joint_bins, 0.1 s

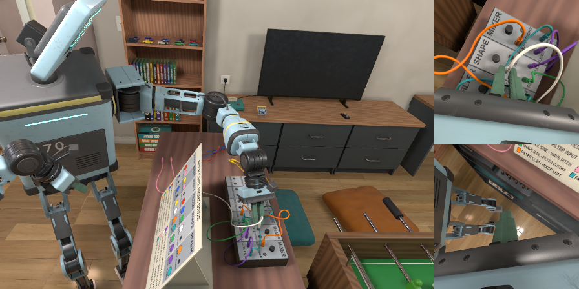R joints 99 31 -78 131 -86 69 -9, 287 8 186, -16 50 -85, 95 30 0, 0. L joints 96 66 -88 79 89 -49 -4, 600 477 79, 49 -14 -86, -27 -96 0, 9. Torso joints 469. Base. Camera 1005 -9 781, -68 48 -55, 54 84 7

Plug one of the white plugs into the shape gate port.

128 128 128 129 128 128 129 1 130 129 129 131 127 126 129 0 128 128 128 128
